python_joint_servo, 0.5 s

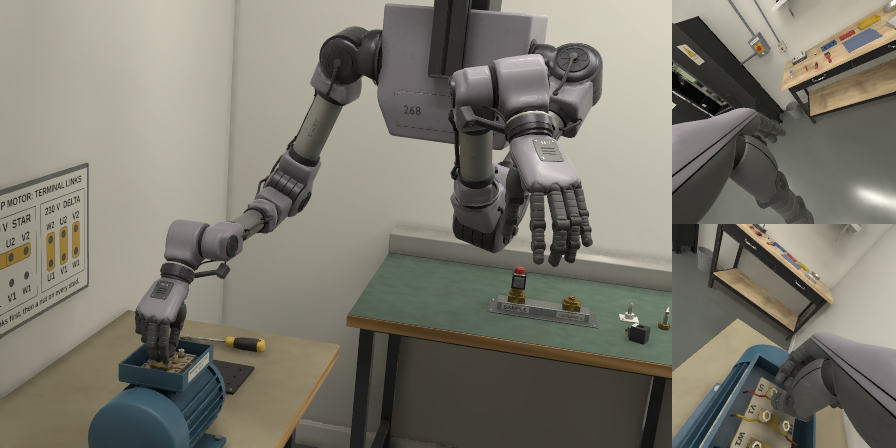R joints -13 24 100 25 -49 -2, 413 -392 224, 0 0 -100, 99 10 0, 13, tips 15 33 124, 22 61 125, 5 60 125, -11 40 66, -27 38 59. L joints 42 -13 102 -36 -110 20, 564 263 599, 0 0 -100, -80 -61 0, 96, tips 15 12 123, 26 -105 124, 5 -106 125, -16 -106 122, -40 -102 103. Torso joints 719. Base. Camera 1638 436 883, -89 -37 -26, -40 91 7
right.servo_j([-0.222, 0.424, 1.742, 0.436, -0.860, -0.040])
right.gripper.move(0.013)
right.move_thumb(0.015, 0.033, 0.124)
right.move_index(0.022, 0.061, 0.125)
right.move_middle(0.005, 0.060, 0.125)
right.move_ring(-0.011, 0.040, 0.066)
right.move_little(-0.027, 0.038, 0.059)
left.servo_j([0.728, -0.223, 1.779, -0.634, -1.915, 0.352])
left.gripper.move(0.096)
left.move_thumb(0.015, 0.012, 0.123)
left.move_index(0.026, -0.105, 0.124)
left.move_middle(0.005, -0.106, 0.125)
left.move_ring(-0.016, -0.106, 0.122)
left.move_little(-0.040, -0.102, 0.103)
torso.move(0.719)
base.move(0.000, 0.000, 0.000)

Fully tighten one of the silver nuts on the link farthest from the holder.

right.servo_j([-0.158, 0.448, 1.682, 0.482, -0.869, -0.069])
right.move_middle(0.005, 0.061, 0.125)
right.move_little(-0.027, 0.038, 0.060)
